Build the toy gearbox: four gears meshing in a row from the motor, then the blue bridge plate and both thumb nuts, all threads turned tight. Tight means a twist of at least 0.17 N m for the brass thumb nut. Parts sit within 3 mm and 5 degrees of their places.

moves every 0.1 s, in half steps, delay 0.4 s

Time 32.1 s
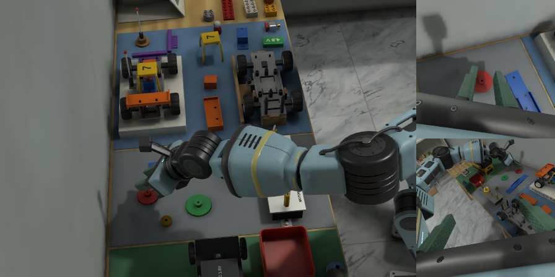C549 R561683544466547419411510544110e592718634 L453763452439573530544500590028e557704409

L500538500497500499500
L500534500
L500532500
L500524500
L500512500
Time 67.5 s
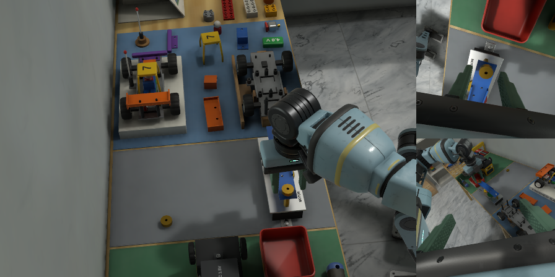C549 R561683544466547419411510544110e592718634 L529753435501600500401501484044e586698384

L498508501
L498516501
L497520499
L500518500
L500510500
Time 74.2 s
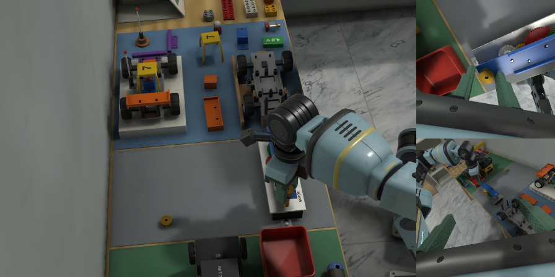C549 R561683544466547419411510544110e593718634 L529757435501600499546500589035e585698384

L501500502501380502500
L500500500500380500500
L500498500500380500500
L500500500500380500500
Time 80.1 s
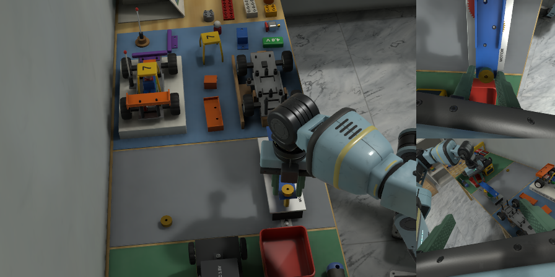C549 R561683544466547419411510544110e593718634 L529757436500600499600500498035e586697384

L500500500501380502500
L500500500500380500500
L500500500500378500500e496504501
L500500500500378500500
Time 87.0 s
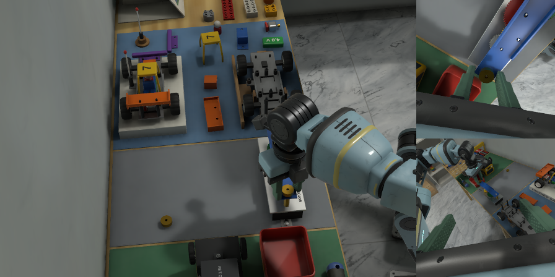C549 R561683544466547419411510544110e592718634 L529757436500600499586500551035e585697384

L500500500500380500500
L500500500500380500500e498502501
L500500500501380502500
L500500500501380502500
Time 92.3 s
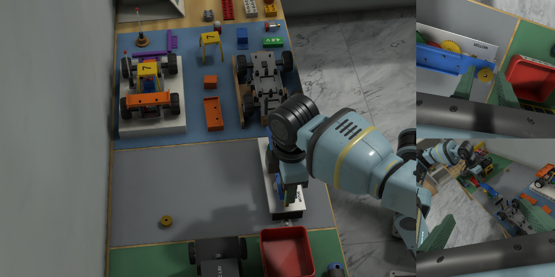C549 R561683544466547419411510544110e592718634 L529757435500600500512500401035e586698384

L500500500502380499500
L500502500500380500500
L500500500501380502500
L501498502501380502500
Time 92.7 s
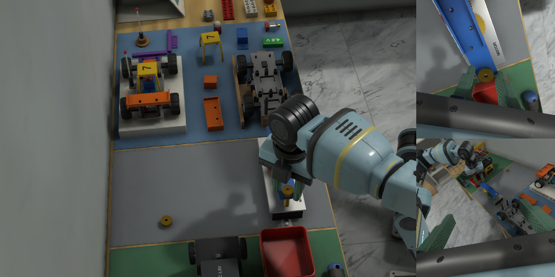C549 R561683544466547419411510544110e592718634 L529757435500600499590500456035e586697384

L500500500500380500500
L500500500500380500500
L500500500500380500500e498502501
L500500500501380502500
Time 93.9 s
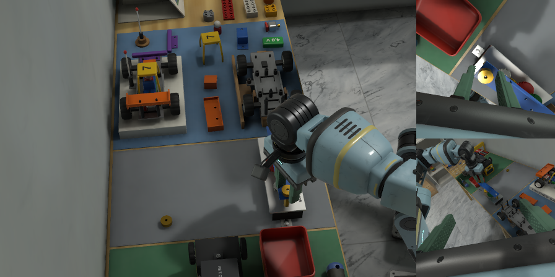C549 R561683544466547419411510544110e592718634 L529757435500600499450501587035e586697384

L500500500500428500500
L500500500500472500500
hold
hold
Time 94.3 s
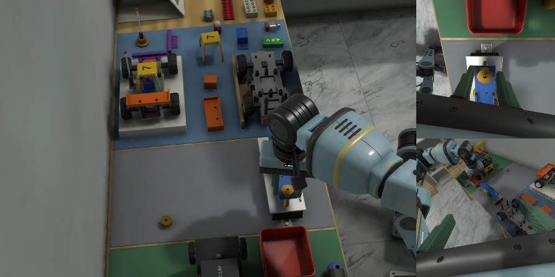C549 R561683544466547419411510544110e592718634 L529757435500600499400500506035e586697384

hold
L498500501500548500500e499510498
L498500501500596500500
L498500501500616500500
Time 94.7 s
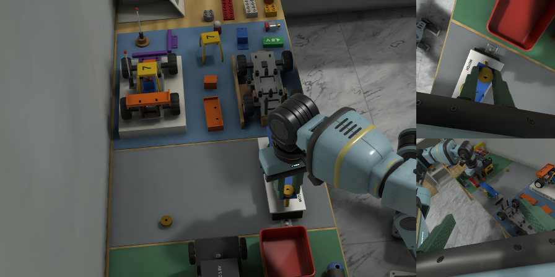C549 R561683544466547419411510544110e593718634 L529757435501600499404500473024e586696384

L498500501500618500500
L498500501500616500500
L500500500500616500500
L500500500500616500500
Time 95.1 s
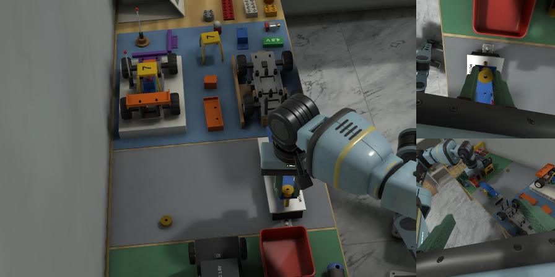C549 R561683544466547419411510544110e593718634 L529757435500600499401500517024e586698384

L500500500499616498500
L500500500497616499500e496502501
L499500498498616501500
L499500498500616500500
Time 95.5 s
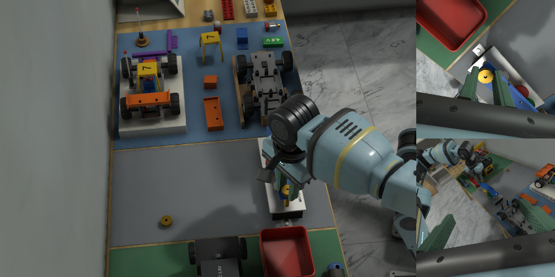C549 R561683544466547419411510544110e593718634 L529757436500600500448500586024e586697384

L499500498500616500500
L499500498498606501500
L499500498498584501500
L499500498498560501500e498504501
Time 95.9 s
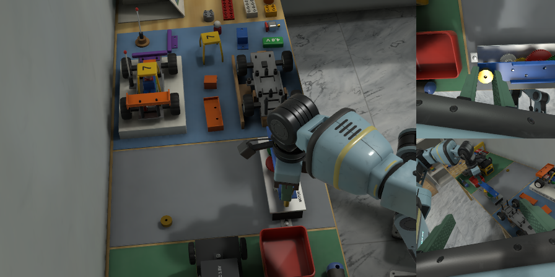C549 R561683544466547419411510544110e593718634 L529757436500600500531500595024e586697384

L499500498498538501500
L499500496500524500500
L499500496500520500500
L499500496498520501500
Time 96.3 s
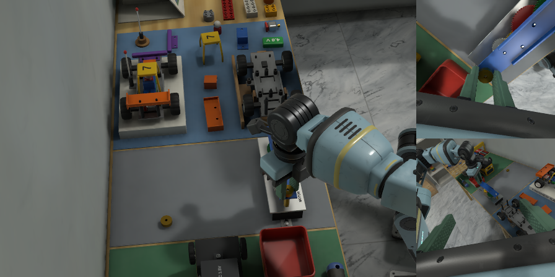C549 R561683544466547419411510544110e593718634 L529757436500600500585500553024e586697384

L499500496498520501500
L499500496498526501500
L499500496498542501500
L499500496498554501500
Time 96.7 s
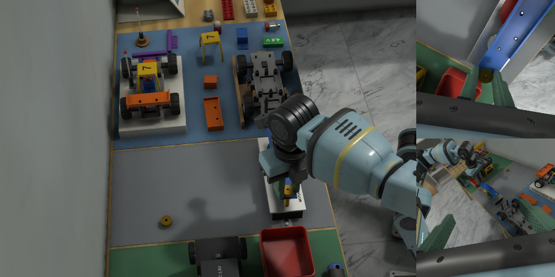C549 R561683544466547419411510544110e592718634 L529757436500600500594500535024e586698384

L499500496498558501500
L499500496498560501500
L499500496498560501500
L499500496498554501500e498504501
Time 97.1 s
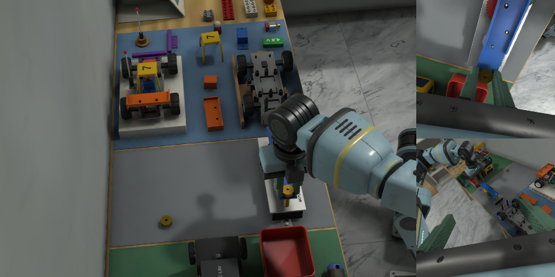C549 R561683544466547419411510544110e592718634 L529757436501600500599499510024e586697384

L500500500500480500500
hold
hold
hold
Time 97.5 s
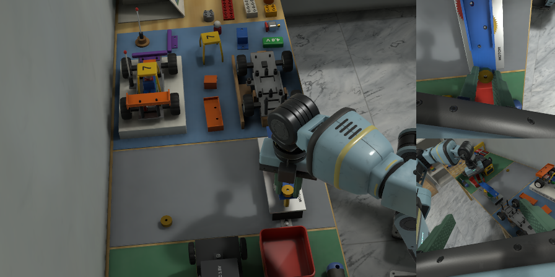C549 R561683544466547419411510544110e592718634 L529757436500600500595499468024e586697384

hold
L501500502500516500500
L501500502500528500500
L501500502502522499500
hold
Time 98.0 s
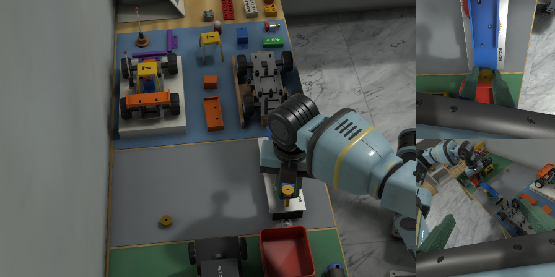C549 R561683544466547419411510544110e592718634 L529757436500600500598499481024e586697384

hold
L500500500500518500500
L500500500500530500500
L500500500500522500500
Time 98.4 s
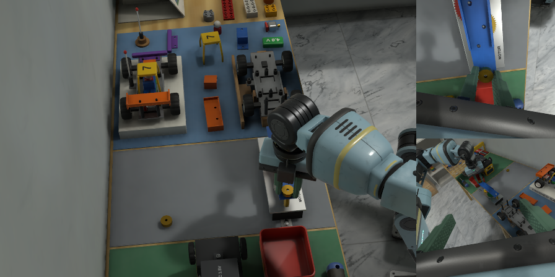C549 R561683544466547419411510544110e592718634 L529757436501600500595499469024e586697384

hold
L500500500500502500500
hold
L500500500500504500500
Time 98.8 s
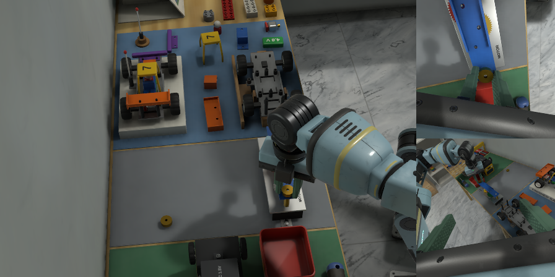C549 R561683544466547419411510544110e592718634 L529757436501600500591499458024e586697384

L500500500500516500500
L500500500500526500500
L500500500500520500500
hold
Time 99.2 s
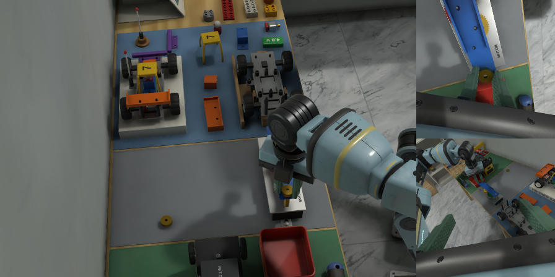C549 R561683544466547419411510544110e592718634 L529757436501600500589499455023e586697384

L500500500500502500500
hold
L500500500500504500500
L500500500500514500500
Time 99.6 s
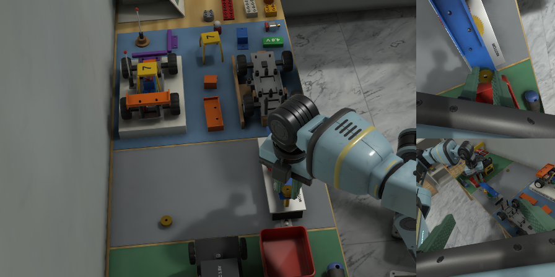C549 R561683544466547419411510544110e592718634 L529757436501600500582499443022e586697384

L500500500500524500500
L500500500500520500500
hold
hold
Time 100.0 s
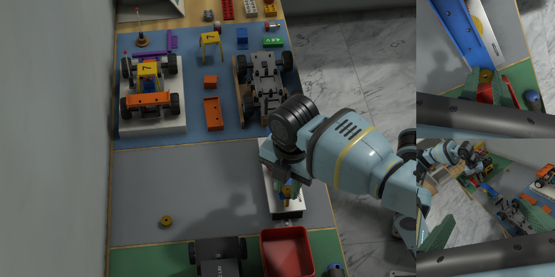C549 R561683544466547419411510544110e592718634 L529757436501600500581499442022e586697384

L500500500500502500522
hold
hold
hold
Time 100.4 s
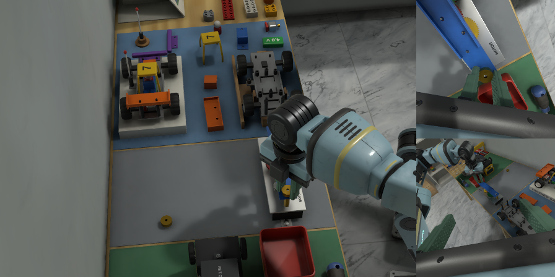C549 R561683544466547419411510544110e592718634 L529757436501600500574499433022e586697384

L500498500
L500486500
L498470501500496500500
L485454501503480497500
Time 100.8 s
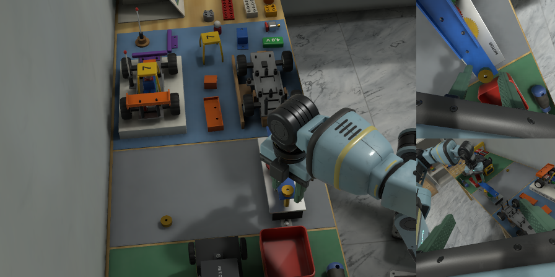C549 R561683544466547419411510544110e592718634 L529757436501600500574500433044e586697384

L468448501509462495500
L448472503514440493500
L433502502518424491500
L427520502521418493500
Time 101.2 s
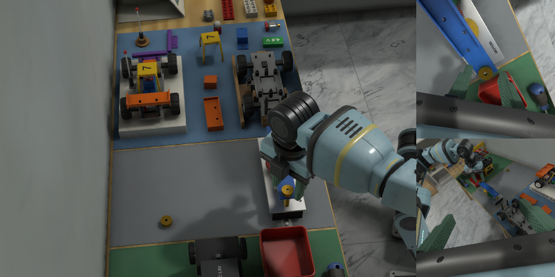C549 R561683544466547419411510544110e592718634 L529754436501600500575500433044e586696384

L425524503522416496500e477504514
L424524501522416503500e484514508
L422522500521416505496
L421522498520416510500
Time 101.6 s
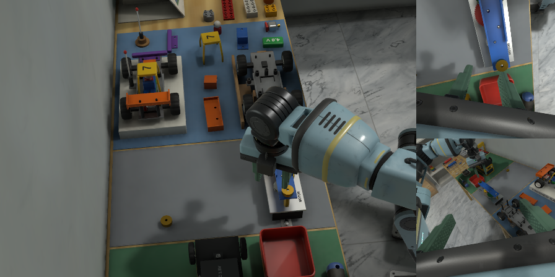C549 R561683544466547419411510544110e592718634 L521747436504600509592500462044e581692388

L419522499519416512500
L418522497518416515500
L418520495515418518500
L423520493513422519500e484500514
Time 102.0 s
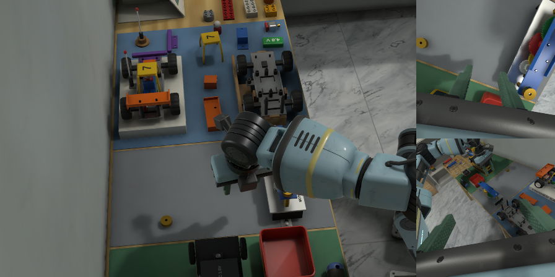C549 R561683544466547419411510544110e593718634 L502753436493596526595499530041e576693390

L429518491509424520500e476498521
L431518490507428519500e468494530
L433516492503430520500e461494539
L442516491502438518500e460498542
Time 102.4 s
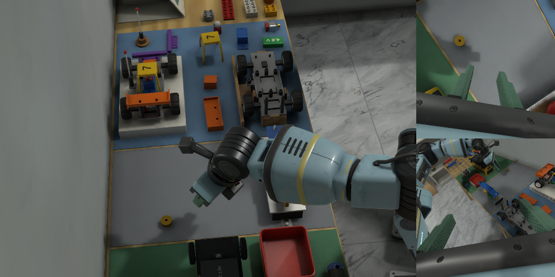C549 R561683544466547419411510544110e593718634 L485757436467591525560500580040e573693393

L458516494501452515500e466506535
L473512495499470509500
L489508498499486504500
hold
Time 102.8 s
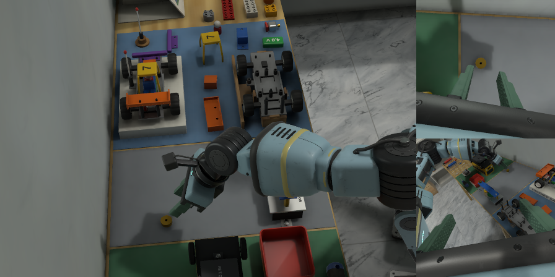C549 R561683544466547419411510544110e592718634 L470761434446584505510500600040e566693399

hold
hold
L499516498497500499500
L499532498
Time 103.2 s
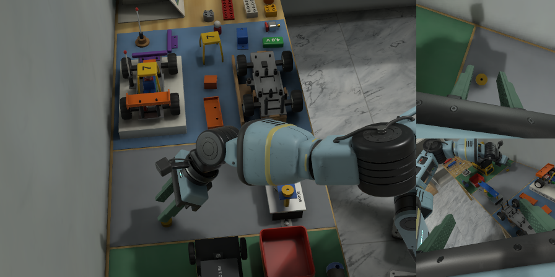C549 R561683544466547419411510544110e593718634 L463764433441580491485499599040e561693405

L500540500
L500538500
L500532500
L500524500
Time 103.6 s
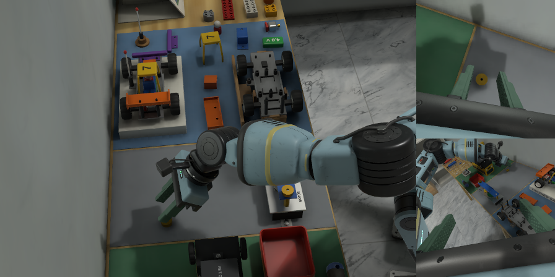C549 R561683544466547419411510544110e593718634 L463765432441580491485500599040e561694405

L500512500
L500504500
hold
L500500500499500498470
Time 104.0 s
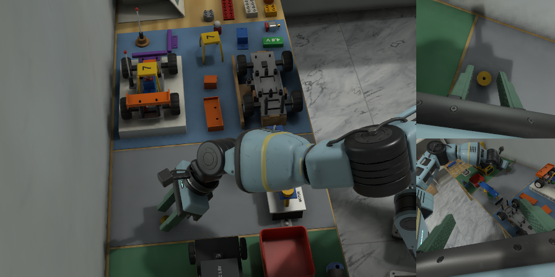C549 R561683544466547419411510544110e593718634 L463773432441580490485500599040e559697407

hold
L500500500500500500500
hold
hold
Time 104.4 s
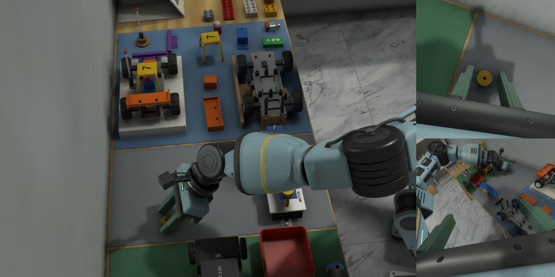C549 R561683544466547419411510544110e593718634 L463775432441580491485501599040e559697407

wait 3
L503486501
L511472507
L535466528
L562468548
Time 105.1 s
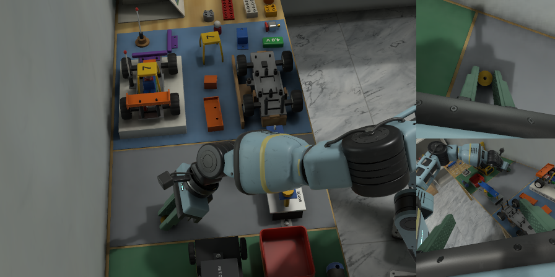C549 R561683544466547419411510544110e593718634 L463775432442581490485501599023e558697407

L574470559500498500500
L576472560e517488483
L579472561e516488486
L581472563e513488489
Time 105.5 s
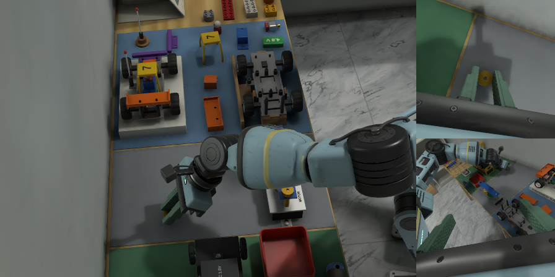C549 R561683544466547419411510544110e593718634 L467770435442581490485501599023e560695405

L579470563500498500500
L579472561
L579472563499498498500
L579472563
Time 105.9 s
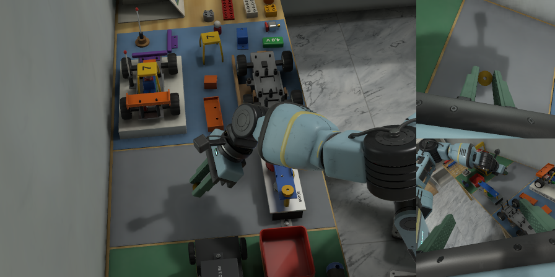C549 R561683544466547419411510544110e592719634 L481765446441580490484501599023e565691401

L579472563
L579472561500498500500
L577472562
L571478558501498497500e478478540
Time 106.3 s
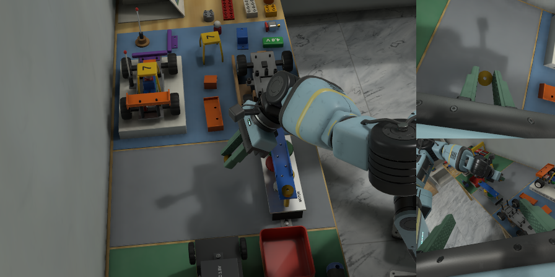C549 R561683544466547419411510544110e593718634 L498758459441580489483501599023e565687402

L550492540
L529508522
L512510509500500500500
hold
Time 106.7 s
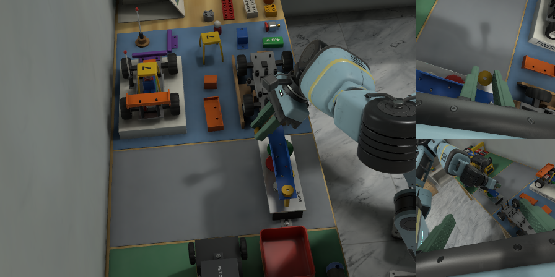C549 R561683544466547419411510544110e593718634 L517751474441580488482501598023e562681409

hold
hold
hold
L497504499
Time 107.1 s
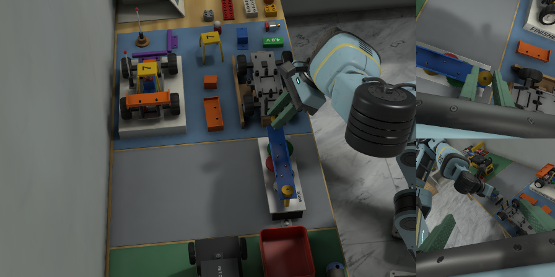C549 R561683544466547419411510544110e592718634 L525751479442581488481501598023e559680414

L497508499
L497510499
L497510499
L499510498
L500510500
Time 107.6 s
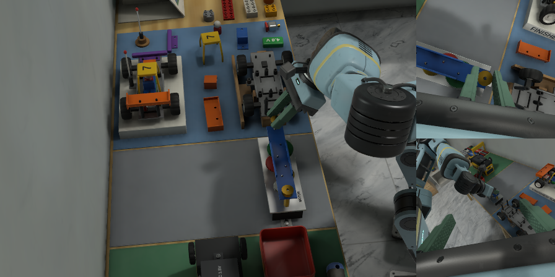C549 R561683544466547419411510544110e592718634 L524752479442581488481501598023e559680414

L500508500
L500506500
L500504500
L500502500
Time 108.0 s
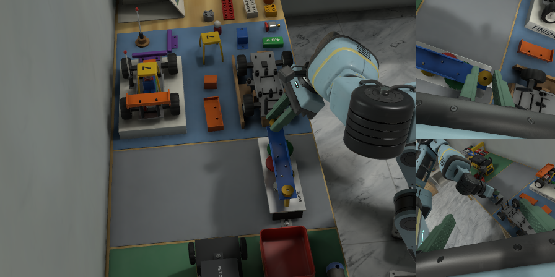C549 R561683544466547419411510544110e592718634 L524754479442581488481501598023e558681414

hold
hold
L500504500500500500521
hold
hold
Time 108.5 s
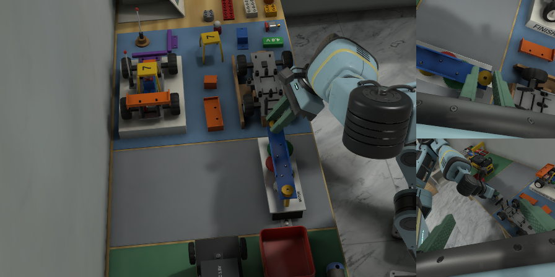C549 R561683544466547419411510544110e592718634 L524755479442581488481501598023e558681414

L500500500
hold
hold
L500492500499498498500
L499482498501494496500
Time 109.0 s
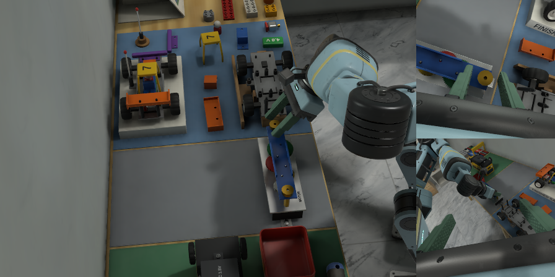C549 R561683544466547419411510544110e592718634 L524755479442581488481501598044e557682414

L501480497505476490500
L504488494509452478500
L507496495513436470500
L505502496518428468500
L506504498524426471500e492516503
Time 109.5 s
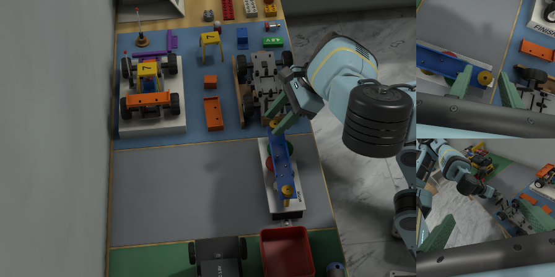C549 R561683544466547419411510544110e592718634 L524754479443581487479501598044e558681414

L506504500529426473500
L505504502532426476500
L502502506534428482500
L500502506530438487500e512520468
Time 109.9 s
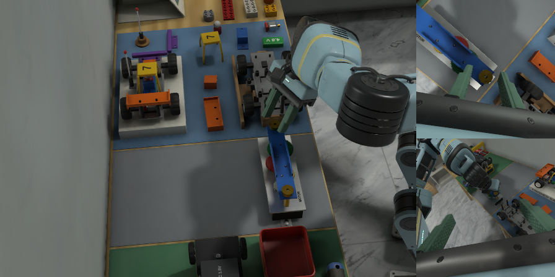C549 R561683544466547419411510544110e592718634 L525752478464590477446500584044e556679419

L499500504523454494500
L499500503514472497500
hold
hold
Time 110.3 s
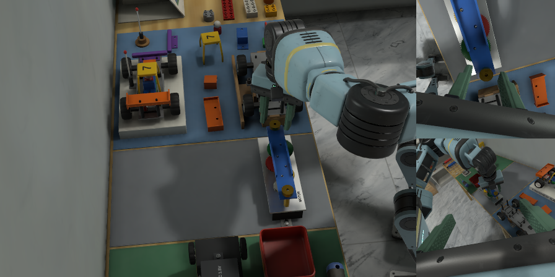C549 R561683544466547419411510544110e592718634 L526753479496599488407500537044e557683415

hold
hold
L500508500
L498514501
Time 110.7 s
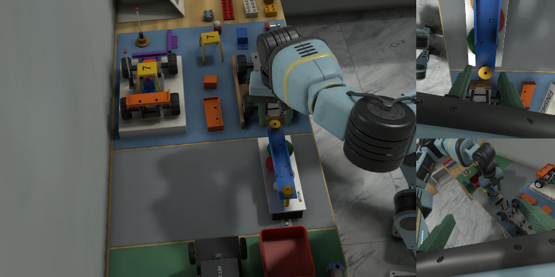C549 R561683544466547419411510544110e593718634 L526753480500600499401501514044e558685411

L498518501
L500516500
L500510500
L500504500503500501500
hold
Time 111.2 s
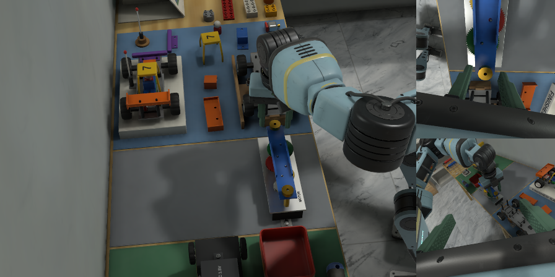C549 R561683544466547419411510544110e593718634 L526754480500600499401500514044e558685411

L500500500500500500468
hold
hold
hold
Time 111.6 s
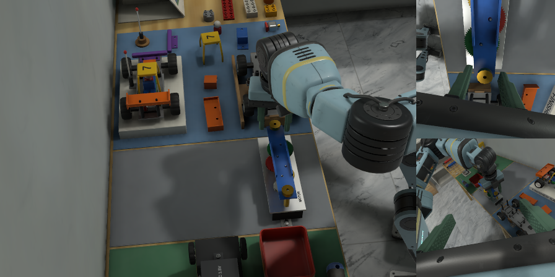C549 R561683544466547419411510544110e593718634 L526757480500600499401500514044e558686411

hold
hold
hold
hold
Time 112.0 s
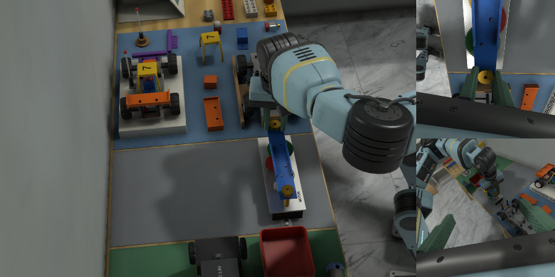C549 R561683544466547419411510544110e593718634 L526757480500600500401500514024e558686411

L498500501500550500500e499506498
L498500501500598500500
L498500501501618502500e501510496
L498500501501622502500
L500500500498622501500e499514496
L500498500498622501500
